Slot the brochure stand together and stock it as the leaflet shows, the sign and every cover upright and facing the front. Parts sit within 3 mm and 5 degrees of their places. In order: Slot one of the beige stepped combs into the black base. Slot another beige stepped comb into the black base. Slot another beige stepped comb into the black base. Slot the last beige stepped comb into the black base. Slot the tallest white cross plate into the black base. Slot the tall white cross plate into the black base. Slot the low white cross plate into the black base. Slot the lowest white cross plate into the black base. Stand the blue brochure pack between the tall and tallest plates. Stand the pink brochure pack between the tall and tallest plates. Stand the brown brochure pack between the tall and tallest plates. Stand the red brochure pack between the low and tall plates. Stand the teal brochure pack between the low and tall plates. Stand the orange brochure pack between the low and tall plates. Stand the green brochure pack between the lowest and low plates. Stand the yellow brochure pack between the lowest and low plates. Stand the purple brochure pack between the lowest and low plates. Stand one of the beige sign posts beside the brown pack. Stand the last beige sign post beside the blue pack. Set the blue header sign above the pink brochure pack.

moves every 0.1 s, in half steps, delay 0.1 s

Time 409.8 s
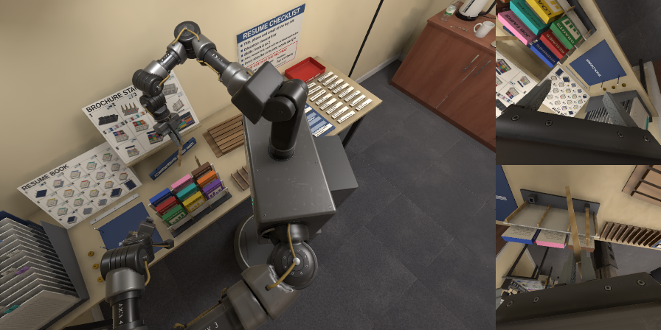C561 R419710392531587462558515580010e442634460 L401710295461583540467528410098e444641209

R433466437496578478500
R423488438505582484500
R414500437509586485500
R415504439511588483500
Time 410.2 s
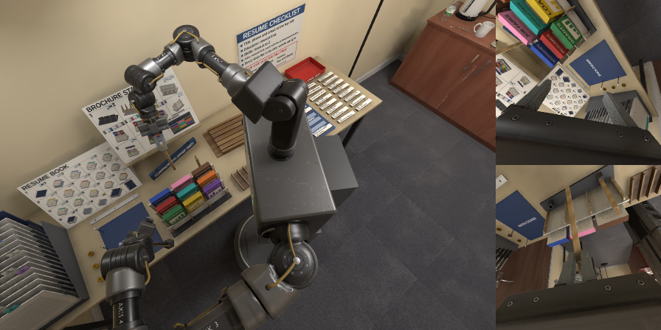C561 R404704379516583447594503534010e440636459 L401710295461583540467528410098e444641209

R415504441508588481500
R415504441504588482500
R415504441501588482500e460506447
R417504443499584482500e457504439
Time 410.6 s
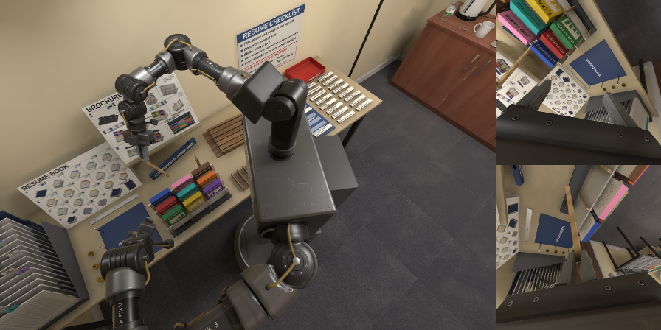C561 R386705366494585449595489470010e432639450 L401710295461583540467528410098e444641209

R423502446497580482500e459506439
R436504453495568484500e465506445
R455514468495548490500
R472526482496528496500
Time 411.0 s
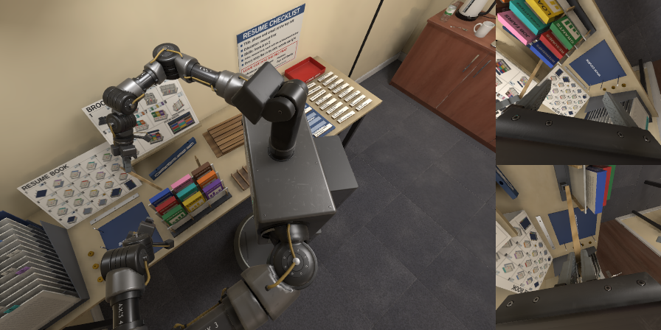C561 R371706356478586454564478427010e424640438 L401710295461583540467528410098e444641209

R487548493498514498500
R498568498
R500580500
R500576500
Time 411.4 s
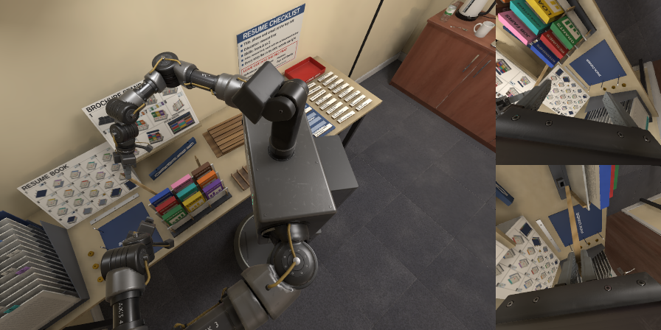C561 R369718354475586456557476421010e421647434 L401710295461583540467528410098e444641209

R500560500
R500536500
R502516500
R502504500
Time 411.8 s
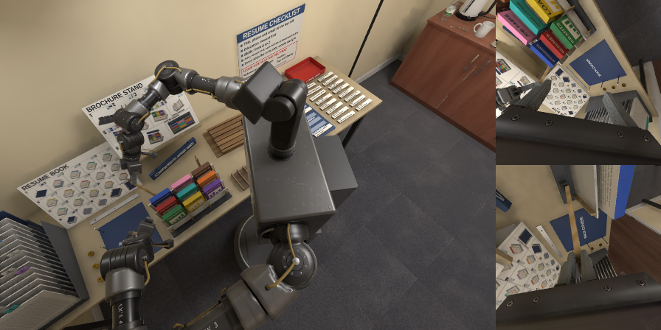C561 R368729354475586456557476421010e422655434 L401710295461583540467528410098e444641209

hold
hold
hold
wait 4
R502506500
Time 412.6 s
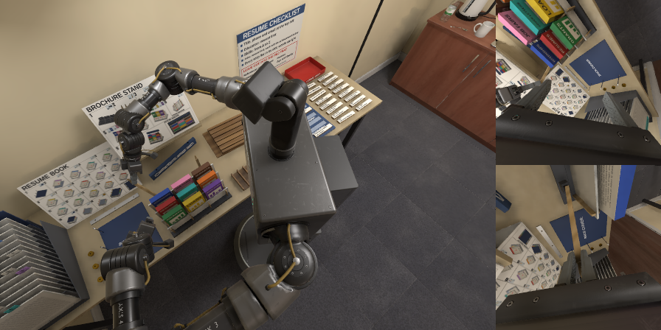C561 R368729354475586456557476421010e422655434 L401710295461583540467528410098e444641209

R502512502e500500500
R502512502
R500508500
hold
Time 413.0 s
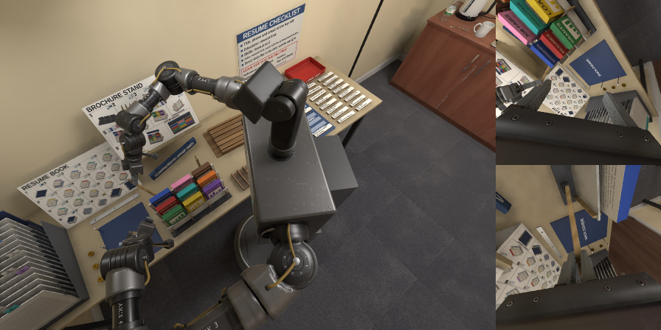C561 R369731355475586456557476421010e422655434 L401710295461583540467528410098e444641209

R498502500
R494500500
R492500501
R492500501
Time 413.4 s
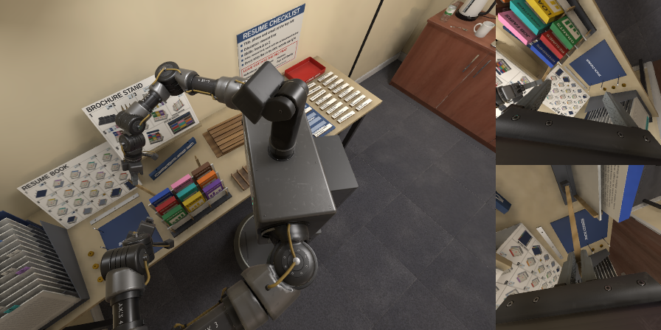C561 R368732355475586456557476421010e421656433 L401710295461583540467528410098e444641209

R492500501
R502498500501502508500
R516494499501502514500
R536492497504500522500
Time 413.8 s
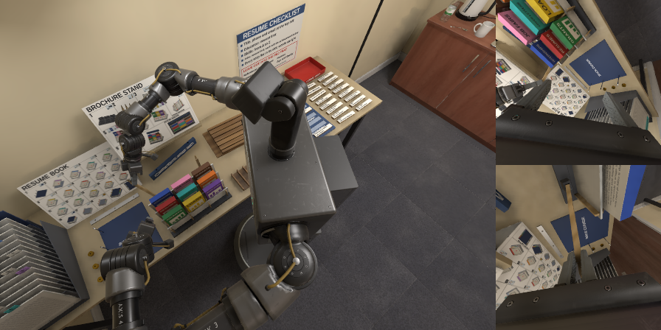C561 R368732355473586456557478421011e421656433 L401710295461583540467528410098e444641209

R550492496504500528500
R558496495504500530500
R558500493502500528500
R550504494502500524500e513514517
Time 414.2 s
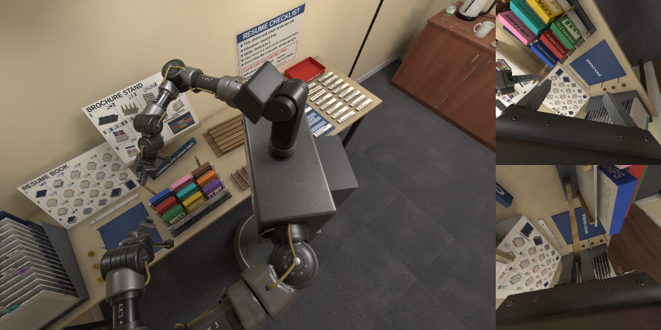C561 R379730353455579458560492420011e426659440 L401710295461583540467528410098e444641209

R542508495503500518500e509516509
R524506496503500510500
hold
hold
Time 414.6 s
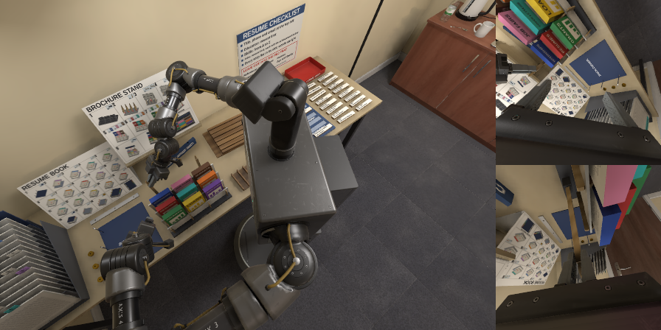C561 R386732353446574460560500420011e428663443 L401710295461583540467528410098e444641209

hold
R500514500
R502528500
R502534500
R500532502500500498500
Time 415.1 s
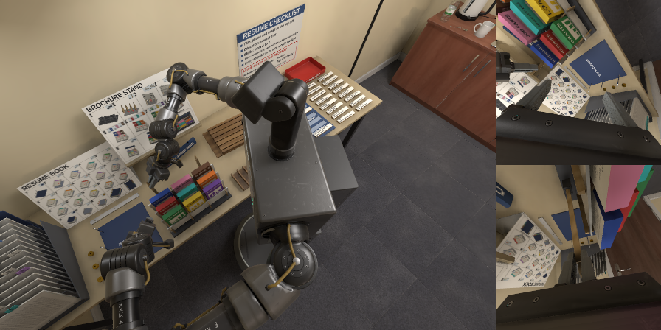C561 R386735352447574460560500420010e429665443 L401710295461583540467528410098e444641209

R500520502
hold
R502500500
hold
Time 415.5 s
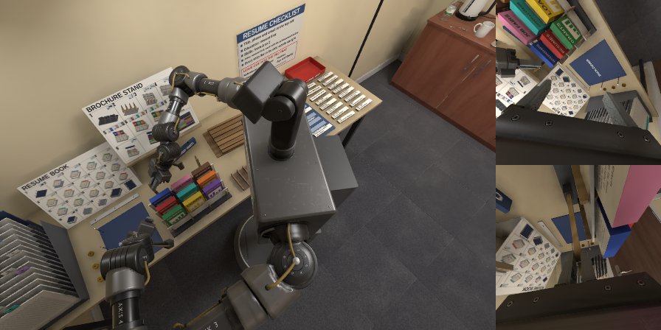C561 R386739353447574459560500420010e430668443 L401710295461583540467528410098e444641209

hold
hold
R502500502
hold
hold
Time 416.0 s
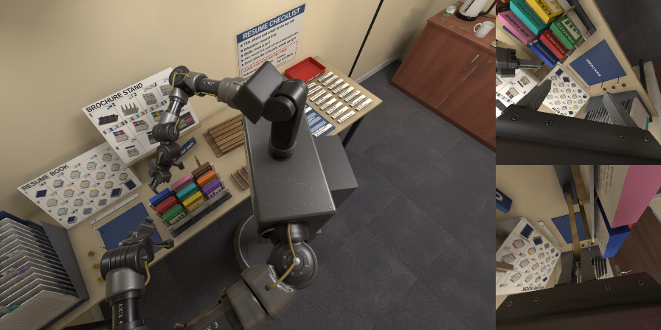C561 R386739352447574459560500420010e430668443 L401710295461583540467528410098e444641209

hold
R502500500500500500519
hold
hold
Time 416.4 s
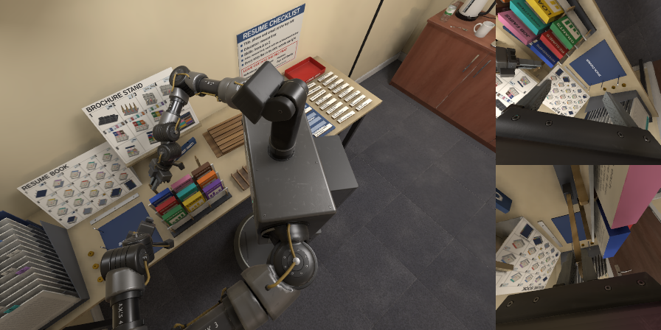C561 R386739353447574459560500420020e430668443 L401710295461583540467528410098e444641209

R500500500
R500496500
R500486500
R500460500
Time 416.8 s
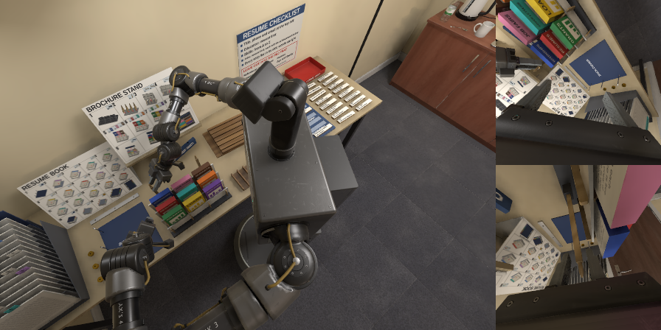C561 R386738353447574459560500420029e430668443 L401710295461583540467528410098e444641209

R500428500e486444499
R500414504502500500500
R503418512508500497500
R502454528516502497500
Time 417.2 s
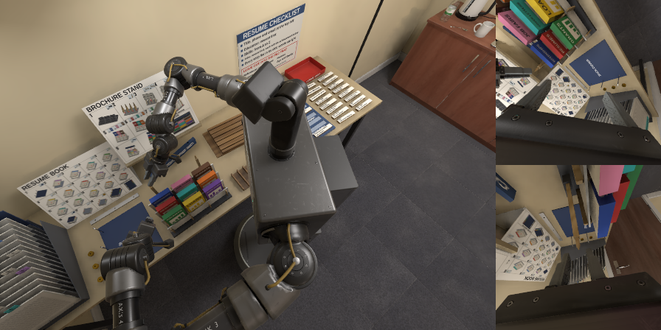C561 R386724354447575460560500420029e428658443 L401710295461583540467528410098e444641209

R504508548526504494500
R505556566534504493516
R504582578540506493500e486506471
R505596584543506490500e481516467
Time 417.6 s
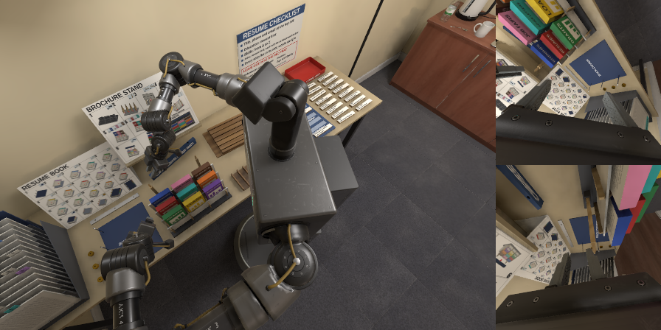C561 R387728365449583478559514420029e425651441 L401710295461583540467528410098e444641209

R505598586545506490500e481526459
R509600586545506490500e480534457
R509598586543506488500
R509596588543508488500
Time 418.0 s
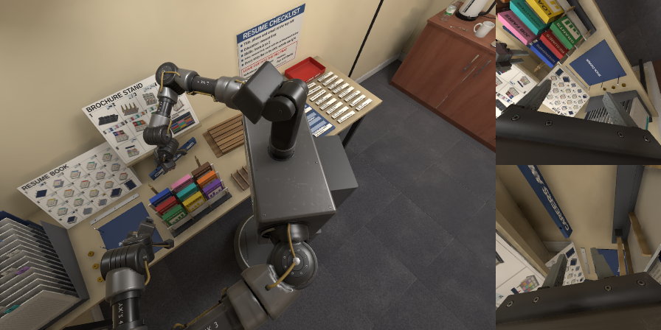C561 R388749384455589508557536426045e422657434 L401710295461583540467528410098e444641209

R509594586543508488500
R509592584543506488500
R509592584543506488500
R508582574539506489500e499560440
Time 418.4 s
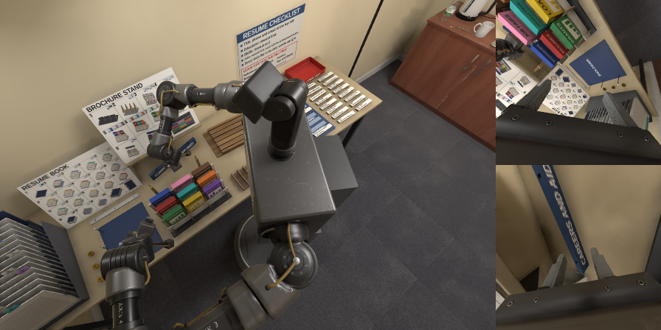C561 R390770402464585538558552437045e420669423 L401710295461583540467528410098e444641209

R509570563533504489500
R506550546524502494500
R504528526514502497500
R503512512
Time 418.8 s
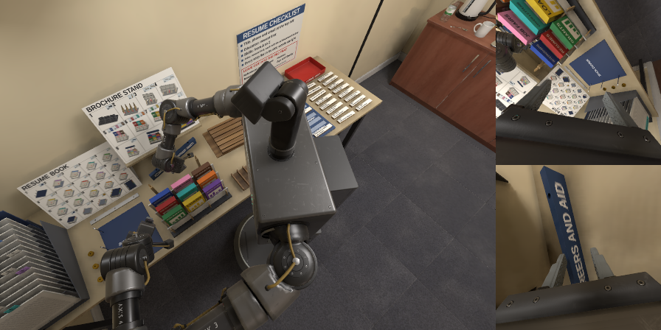C561 R391783415471577557560561448045e421681413 L401710295461583540467528410098e444641209

R502504502502500500500
R500500500
hold
hold
hold
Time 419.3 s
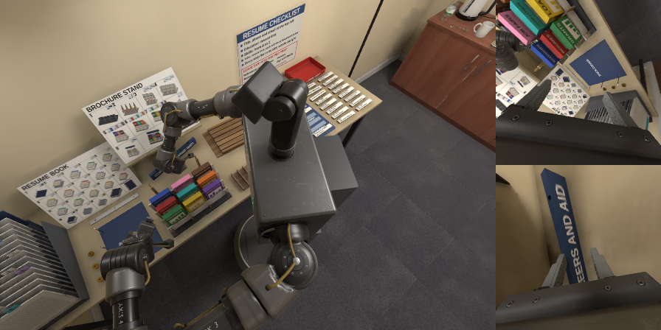C561 R391784415471576558560562449045e421683411 L401710295461583540467528410098e444641209

hold
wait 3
R496500504
R491502509
R481506516
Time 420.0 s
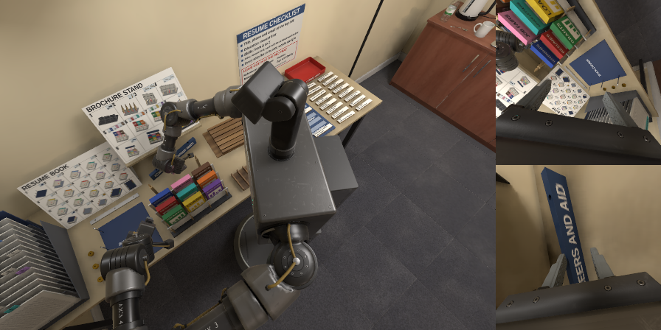C561 R391784416471576558560562449045e421683411 L401710295461583540467528410098e444641209

R474508520
R474506522
R477504518
R485506513
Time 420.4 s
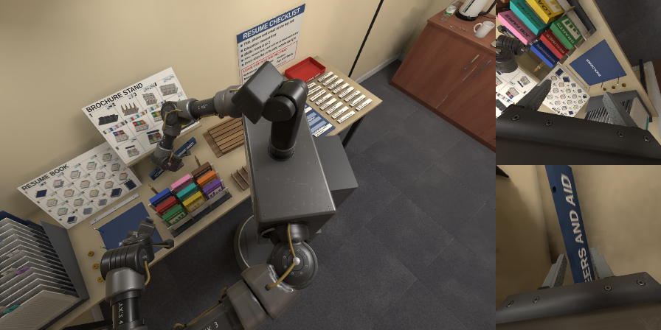C561 R386785420471576558560562449045e422683412 L401710295461583540467528410098e444641209

R493508511
R495514510500498500500
R493518513
R495514510e508514505
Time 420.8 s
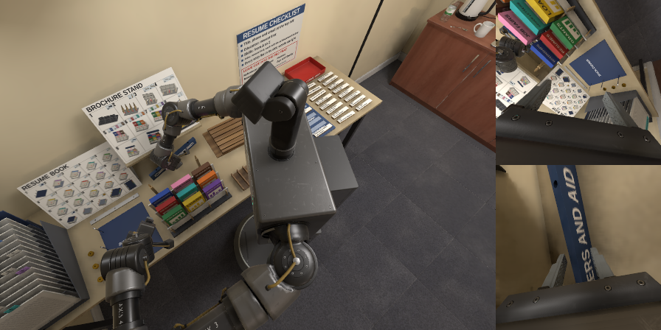C561 R383788423471576558560562449045e422684413 L401710295461583540467528410098e444641209

R497508506e509512509
R498504504
hold
hold
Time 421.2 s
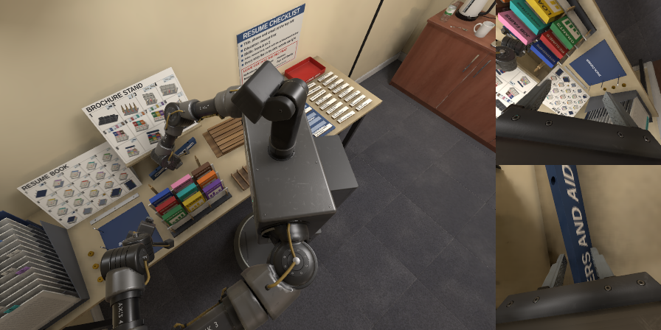C561 R383790424471576558560562449045e424686414 L401710295461583540467528410098e444641209

R502500500500500500460
R500500500500500500460
R500500500500500500460
R500500500500500500460
R502502502500500500490
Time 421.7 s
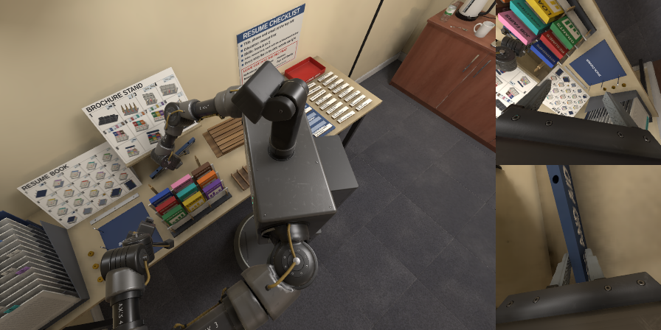C561 R383789424471576558560562449020e423686414 L401710295461583540467528410098e444641209

R500500502500500500491
R500500500500500500491
R500500500500500500491
hold
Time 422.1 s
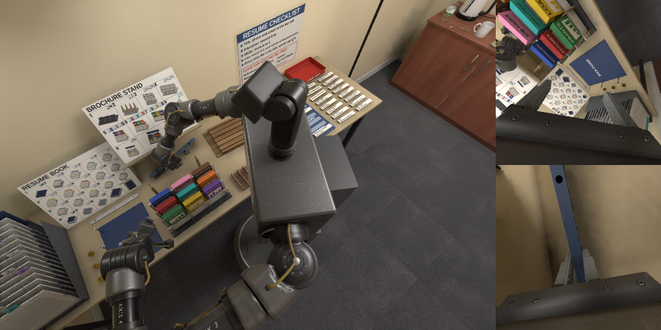C561 R383790424471576558560562449017e424686414 L401710295461583540467528410098e444641209

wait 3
R504494496
R507486489500502498500
R510480479496502494500
R517478466491504491500
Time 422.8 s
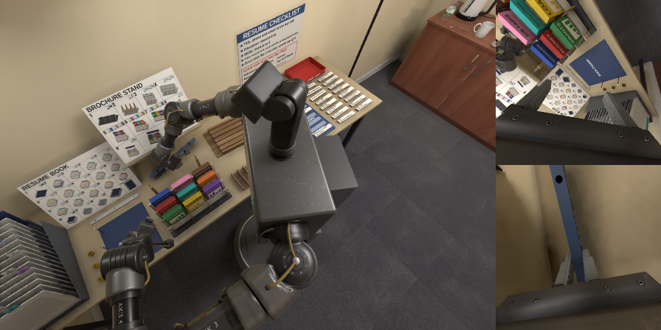C561 R384788423472576558561561449017e423685414 L401710295461583540467528410098e444641209

R528470452487508485500
R537464439480510480500
R539454435478510476500e482456503
R533442439478510478500e473434494
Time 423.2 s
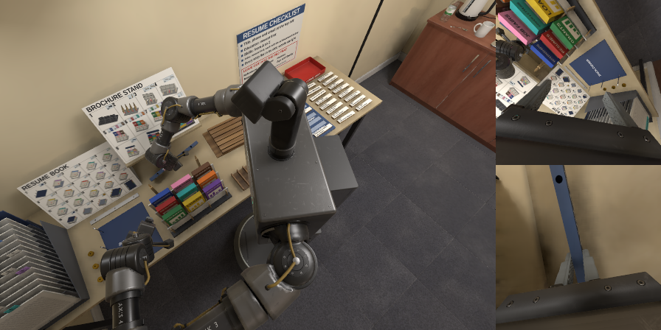C561 R390782413483585550564548440017e421680416 L401710295461583540467528410098e444641209

R526424448482508481500e471414494
R519408458485506483500e476404502
R513396465487506485500e482400505
R511388467487508485500e486396503
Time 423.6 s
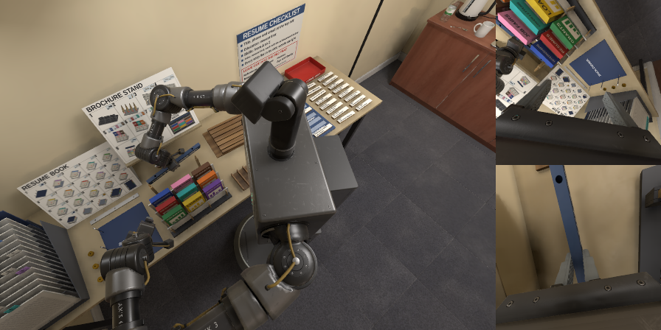C561 R395767402498592539566530431017e416663416 L401710295461583540467528410098e444641209

R511388467485508485500e492392503 Le500502502
R509388467485506487500e500390502
R509386467487506487500e506398503
R509386465487506487500e512404503
